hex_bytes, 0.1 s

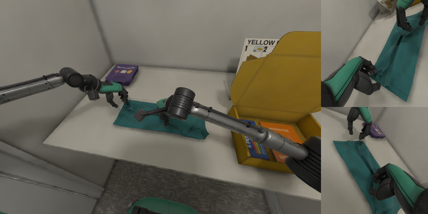R 2 402 295, 1 100 0, -28 0 96, 20, tips 15 29 125, 21 64 125, 4 64 125, -13 65 122, -28 67 110. L -204 400 398, 1 100 4, -74 4 -68, 28, tips 15 -25 124, 21 -68 125, 4 -68 125, -13 -69 122, -27 -71 109. Base. Head 11 39. Camera 470, -2 74 68, 100 3 0

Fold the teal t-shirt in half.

8818507F87FE811727BEF7FF7E480080081080080081D80080081D8007FF8158007E37D97F77E97FB8ABAEA7FE80F800800800800800800800800800800800800800800800800800800
